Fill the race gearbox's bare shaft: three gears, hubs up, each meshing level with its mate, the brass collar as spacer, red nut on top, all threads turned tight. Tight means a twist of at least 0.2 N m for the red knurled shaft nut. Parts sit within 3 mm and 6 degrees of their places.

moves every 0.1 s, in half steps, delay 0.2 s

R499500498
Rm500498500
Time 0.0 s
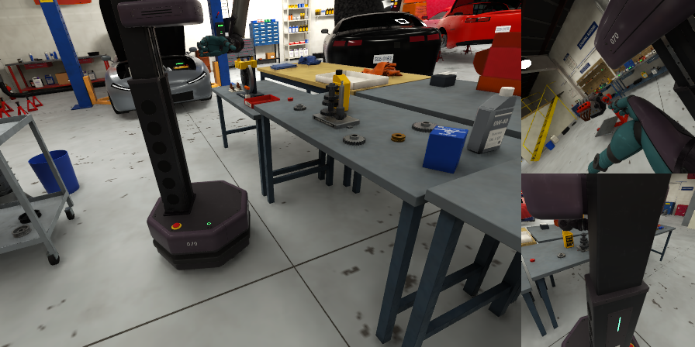C527 R458507526527516405407479470096t515488623i521606624m504606625r487607622l472604602e492425595

Ri498500500m500481499r500489501l500498501
Ri496500500m500456485r500458494l502476507
Ri495500500m502445462r502437467l506446496
Rm502459456r503450448l507439468
Ri498500500m502483469l505462455
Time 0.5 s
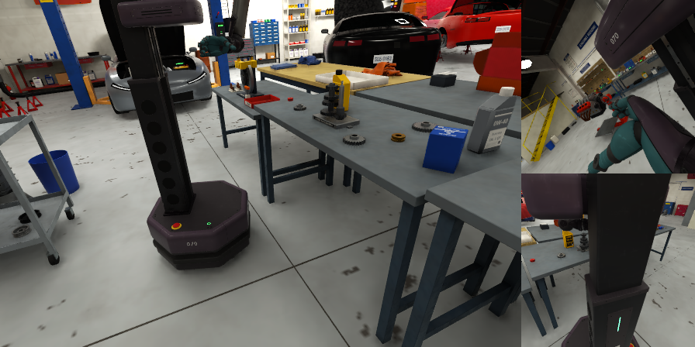C527 R458507526527515405407479470091t515488623i519605624m504583622r487590622l472597606e492425595

Rl501489465
Rm500499494l500500486
Rt500501500i500499500m500500496r500500495l500501494
R494502499502502496500t500512501i500489501
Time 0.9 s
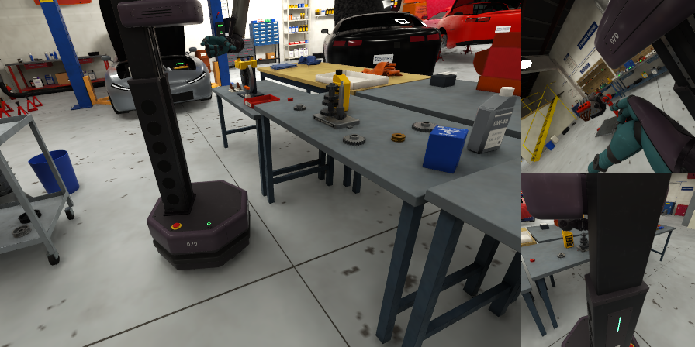C527 R458507526527515405407479470072t515488623i516605624m506544579r490540571l479538566e492425595

R492508503505506490500t500514501i500488501
R487516510508510479500t500515501i500485501
R483524518512516469500t500513500i500486500
R479530523512520462500t500513500i500487500
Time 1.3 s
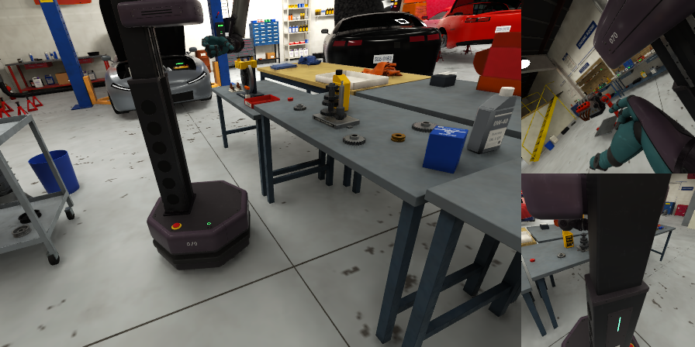C527 R457508526527516405406481470057t515498624i516595625m506544575r490540567l478539560e492424595

R478532525512524459500t500513500i500488500
R479532527512526459500t500505500i500495500m500500499l500500499
R481530530511526458500t501519497i501481497m500500497r500501498l500501498
R482528535510528459500t500502500i500497500m500499500r500501500l501500500
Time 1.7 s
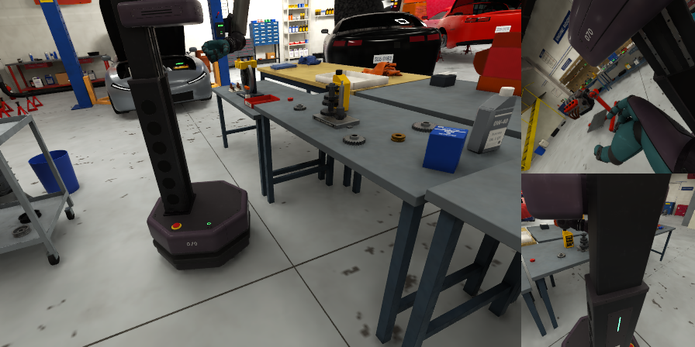C527 R454512530520517404402501480033t515514624i516579625m506544575r490540566l478539560e492422594

R483528537508528460500m500500501
R484526538506530461500t499495501i499506501r500500501l500500501
R486526539506530461500
R489526542505532462500
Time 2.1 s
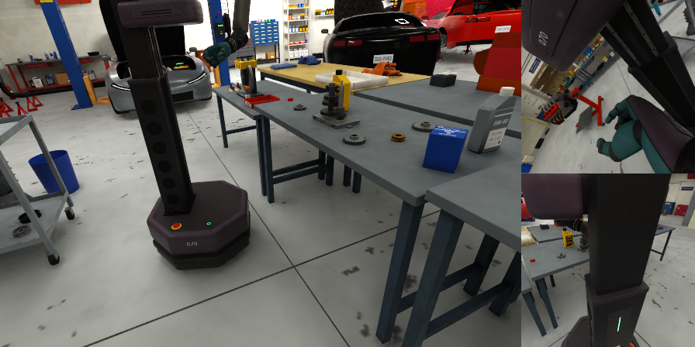C527 R451517536510519402403525495021t515521624i516571625m506543574r490540566l479539559e491418593

R491524543505534462500
R492524545503534463500
R493522546501534464500
R494522548501534464500
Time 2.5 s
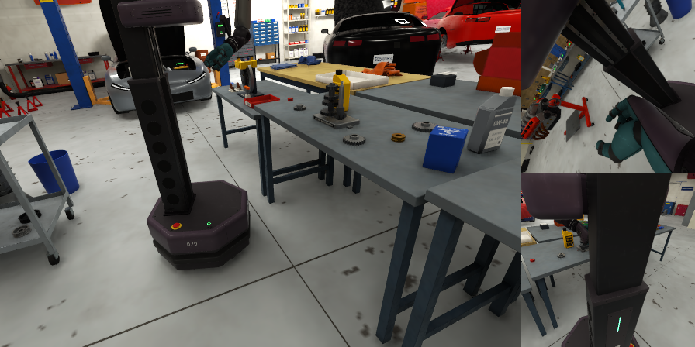C527 R449521543497521402412545513024t515520624i515573625m506544574r490540566l478539560e491414592

R498522550502536466500
R502522548501538467500
R508520547502538468500
R517520543502540468500
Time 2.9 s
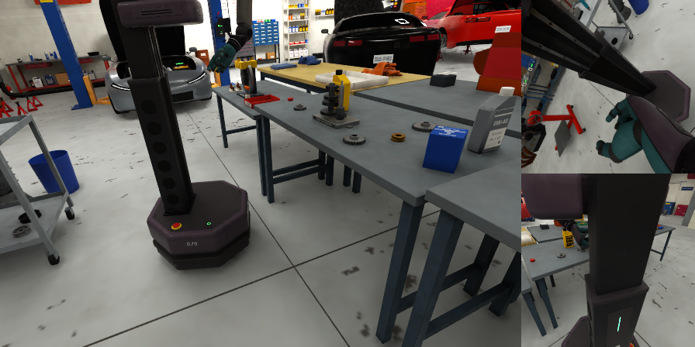C527 R447525551482524405427562529024t515520624i515573625m506544574r490540566l478539560e490411591

R527518540503540470500
R535518534503540470500
R541518531503540470500
R542518530503540470500
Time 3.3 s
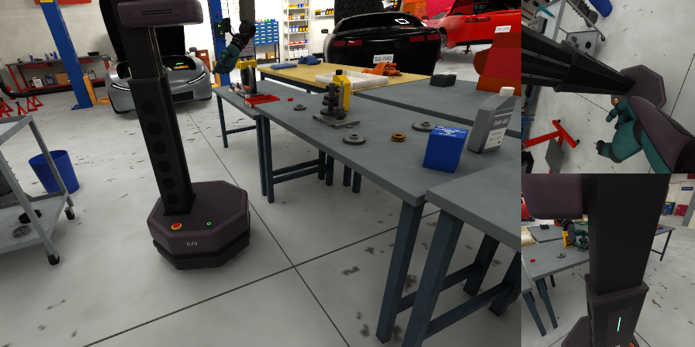C527 R449529559466529411447573544024t515520624i515573625m506544574r490540566l478539560e490408588

R542520530503540470500
R542518530503540470500
R542518530504540469500
R540518530504540469500
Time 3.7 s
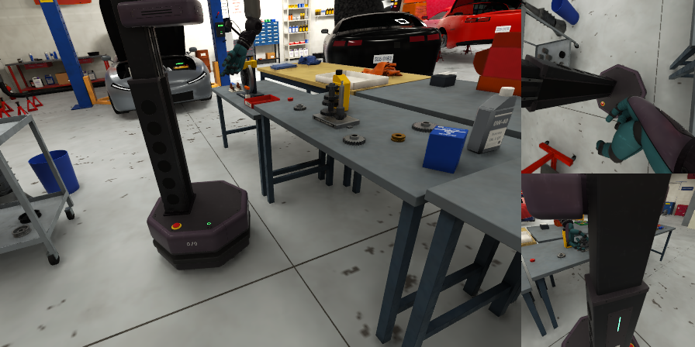C527 R455533565452537420472579554024t515520624i515573625m506544574r490540566l478539560e491405584

R540518530505540471500
R540518530504540472500
R540518530503540470500
R540518530503540470500
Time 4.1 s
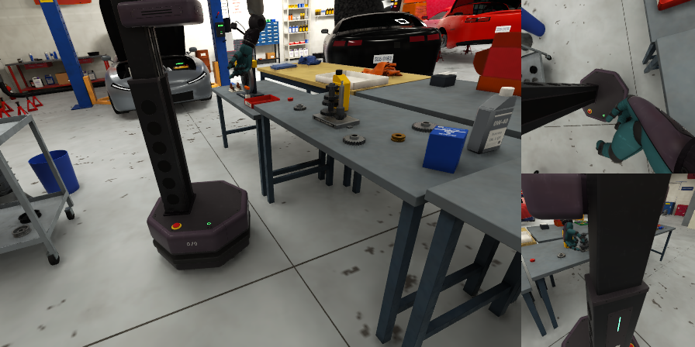C527 R462536571442548433499581559024t515520624i515573625m506544574r490540566l478539560e491402580

R537516529504540469500
R537516529504540469500
R537516529504540469500
R537518529503540470500
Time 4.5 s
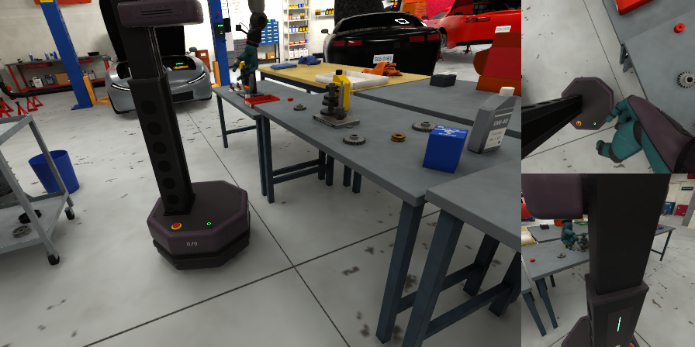C527 R469540577438559448525578558024t515520624i515573625m506544574r490540566l478539560e490401578

R538518531503540470500
R537518529503540470500
R535518530505540471500
R535518530505540471500
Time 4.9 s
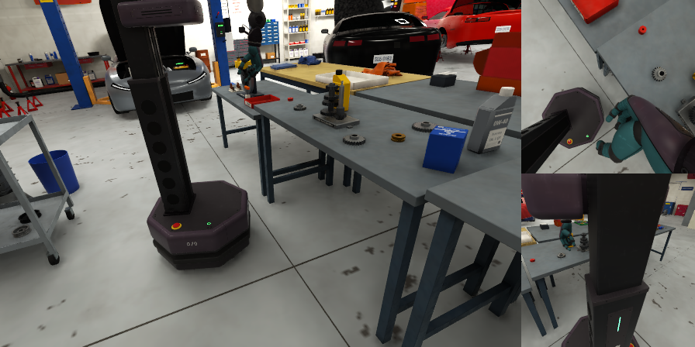C527 R475543583439570464551570550024t515520624i515573625m506544574r490540566l478539560e490400578

R535518530504540469500
R535518530503540470500
R533518531503540470500
R533518531503540470500
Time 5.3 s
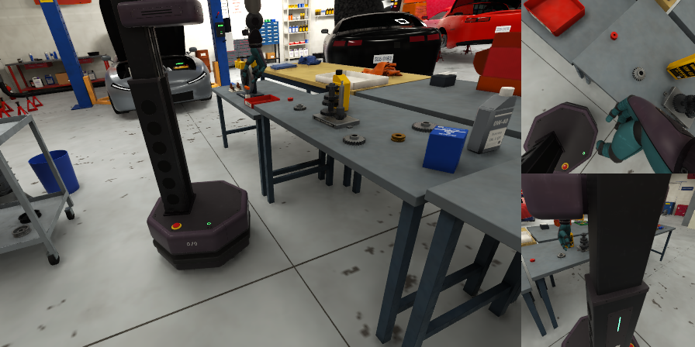C527 R482547588445581479572559537024t515520624i515573625m506544574r490540566l478539560e490401580

R533518531503540470500
R535516530503540470500e498524532
R536514527504540472500e499526529
R541504524506540472500
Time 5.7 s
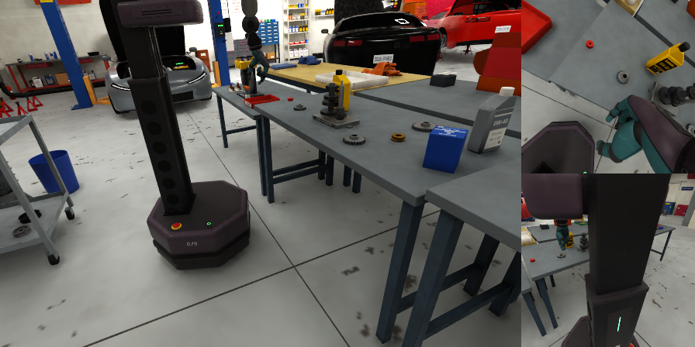C527 R488550594456589492587545520024t515520624i515573625m506544574r490540566l478539560e489404585

R549492519508542474500
R555480513510542478500
R558472506511544477500
R559468504512544478500
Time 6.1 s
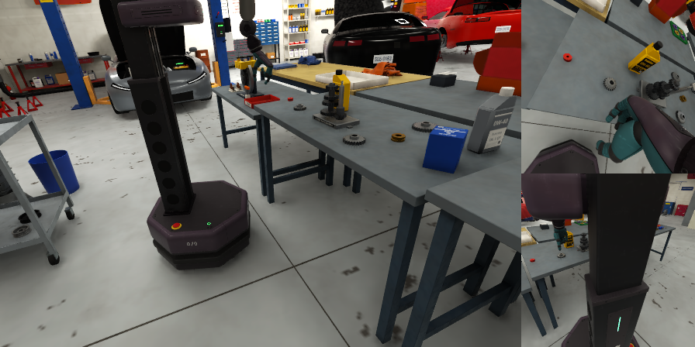C527 R495552600469595503595531499024t515520624i515573625m506544574r490540566l478539560e489407589

R559466501512544478500
R559466501512542478500
R558464499514542477500
R556464496514542477500
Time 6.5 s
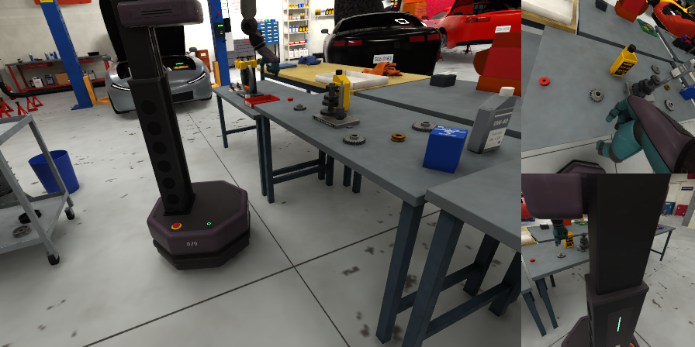C527 R506548601484598515595519477024t515520624i515573625m506544574r490540566l478539560e489405587

R555462494514542477500
R554460492514542477500
R553458491516542476500
R551456487516542476500
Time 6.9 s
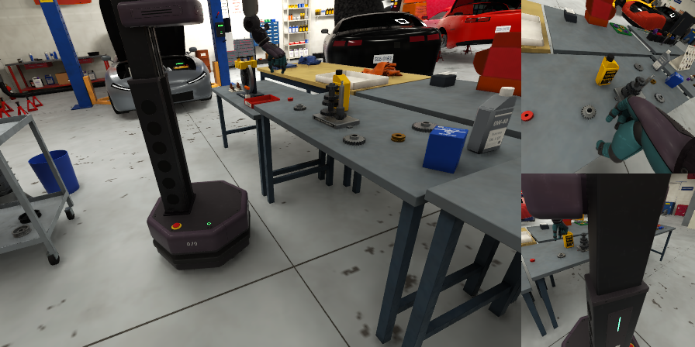C527 R516542601501597524589510455024t515520624i515573625m506544574r490540566l478539560e489403586

R550456486516540476500
R549454484515540474500
R548454482515540474500
R542458484514536477500
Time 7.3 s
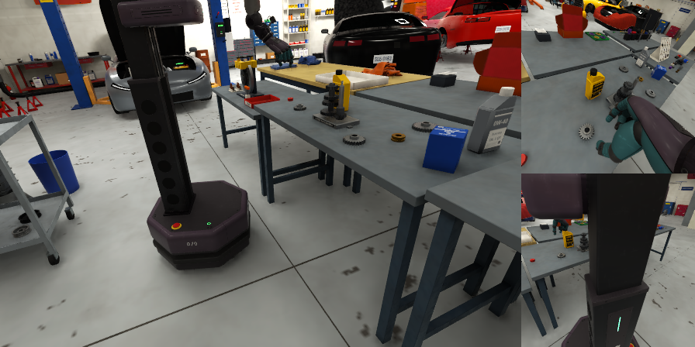C527 R526535600520593530577504436024t515520624i515573625m506544574r490540566l478539560e488401584

R533464484512530481500
R521474489508520486500
hold
hold
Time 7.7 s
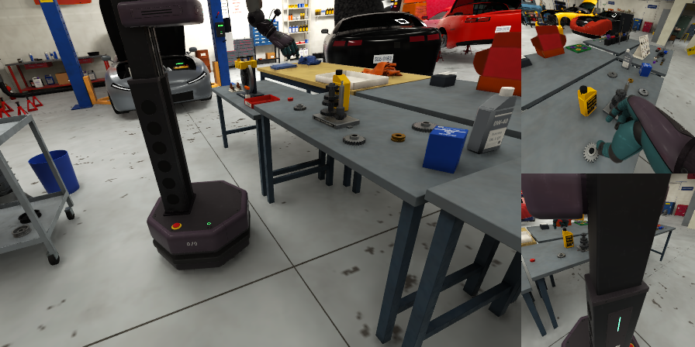C527 R534528598539587531562501421024t515520624i515573625m506544574r490540566l478539560e488399583

hold
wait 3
R497498495
hold
hold
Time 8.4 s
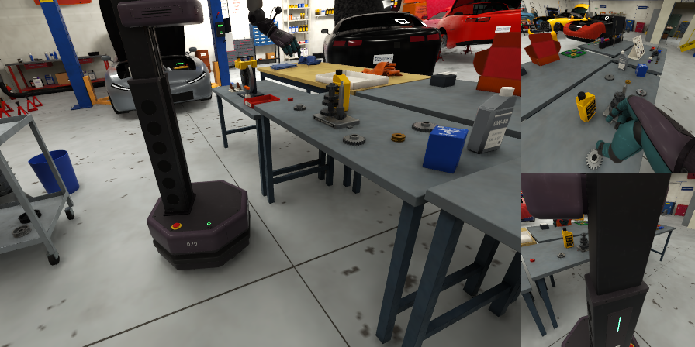C527 R536526597543585531558500419024t515520624i515573625m506544574r490540566l478539560e488399583

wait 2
R497502499
R497514499e500516500
R497530499e500532500
R498548497e502550499
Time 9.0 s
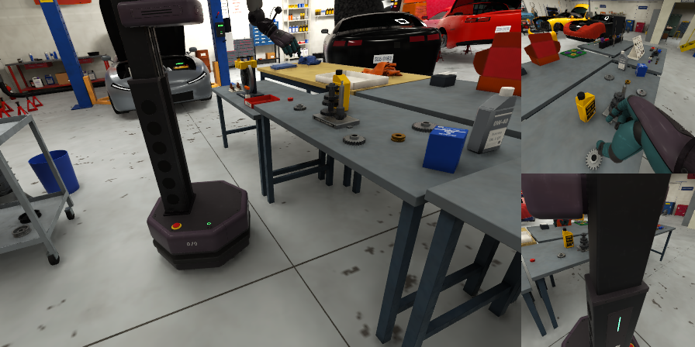C527 R536526597543585531558500419024t515520624i515573625m506544574r490540566l478539560e488399582

R498560497e506562501
R498560497e506562501
R499558498e504558502
R499548498e500550500
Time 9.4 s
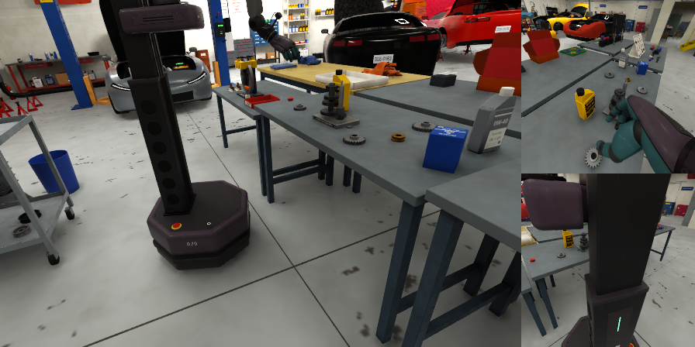C527 R536533597543585531558500419024t515520624i515573625m506544574r490540566l478539560e488406582

R499548498e498550501
R497548499e498552501
R497552499e500554500
R499550498e500552500
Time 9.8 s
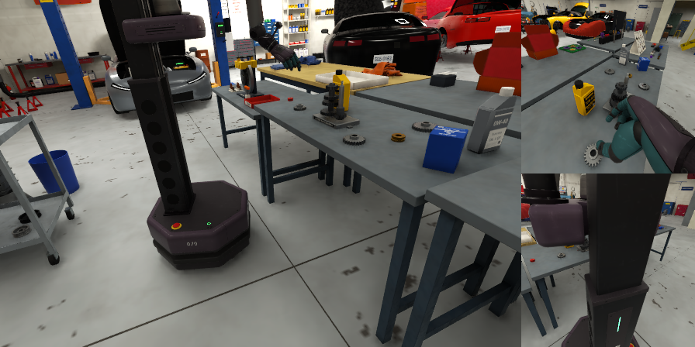C527 R536542597543585531558500419024t515520624i515573625m506544574r490540566l478539560e489415583

R498548497e499550498
R498546497e497548499
R498538497e493540497
R499524498
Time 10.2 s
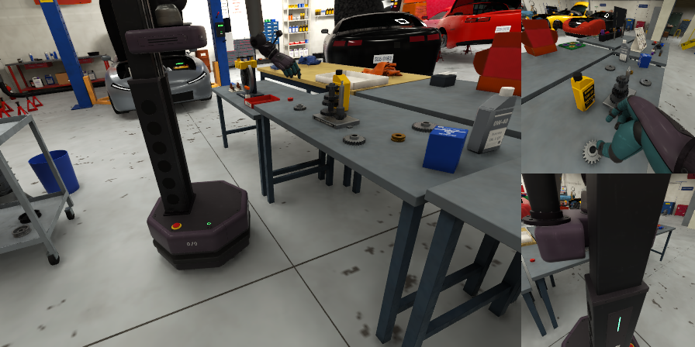C527 R536551597543585531558500419024t515520624i515573625m506544574r490540566l478539560e489423583

hold
hold
hold
hold
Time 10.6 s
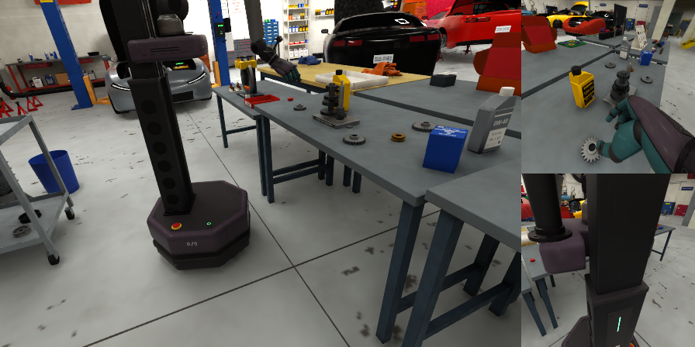C527 R536556597543585531558500419024t515520624i515573625m506544574r490540566l478539560e488428582

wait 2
R502516503
R508536509
R514558515
R516568518
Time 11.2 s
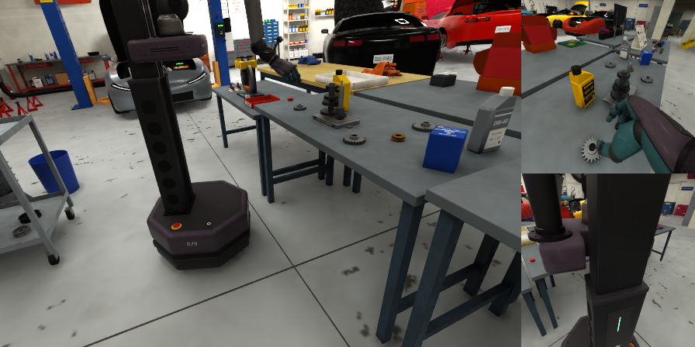C527 R536557597543585531558500419024t515520624i515573625m506544574r490540566l478539560e488429583

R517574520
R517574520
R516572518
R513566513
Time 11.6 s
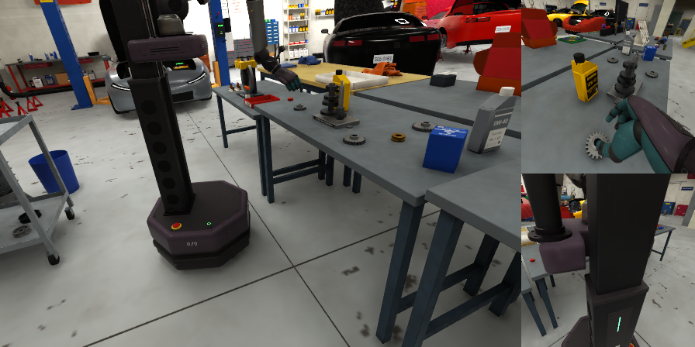C527 R539569600543585531558500419024t515520624i515573625m506544574r490540566l478539560e492439586

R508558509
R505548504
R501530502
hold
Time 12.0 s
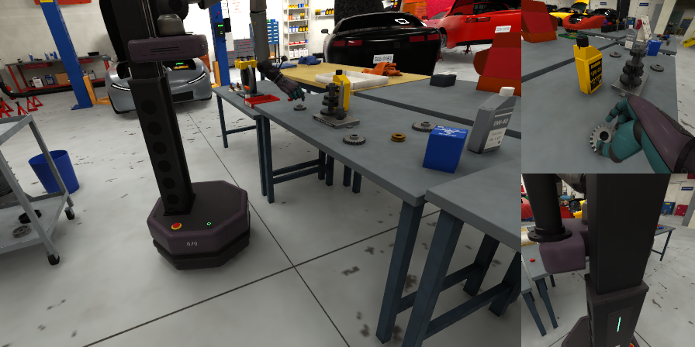C527 R541580603543585531558500419024t515520624i515573625m506544574r490540566l478539560e494451589

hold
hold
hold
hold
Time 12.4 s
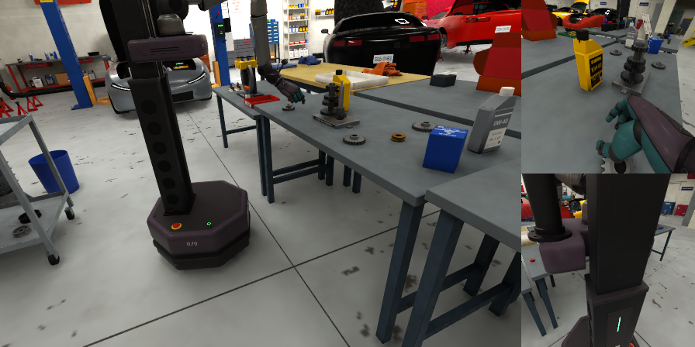C527 R542582603543585531558500419024t515520624i515573625m506544574r490540566l478539560e495455589

hold
R486488500500498500500
R471480502500496500500
R449484506500492500500
R434498508500490500500
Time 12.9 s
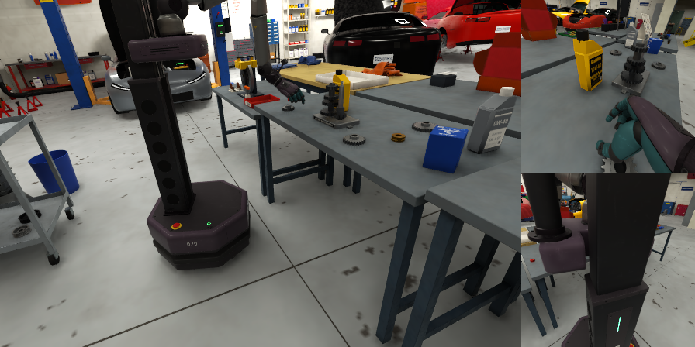C527 R541582603543585531559500419024t515520624i515573625m506544574r490540566l478539560e495455589

R430512508498490501500
R436514507498492501500
R455510504
hold
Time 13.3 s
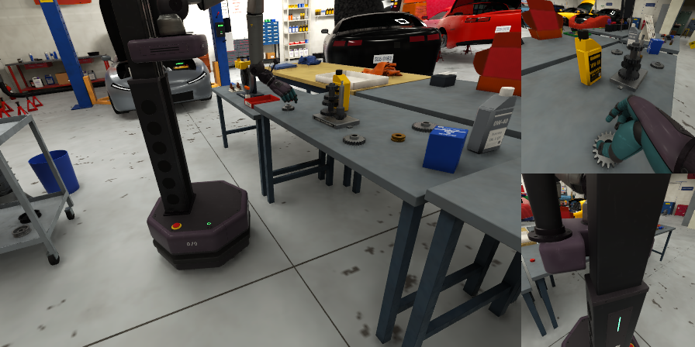C527 R531582605541585532563500422024t515520624i515573625m506544574r490540566l478539560e493453591

hold
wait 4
R500508500503498501500
R499516503
R498522501
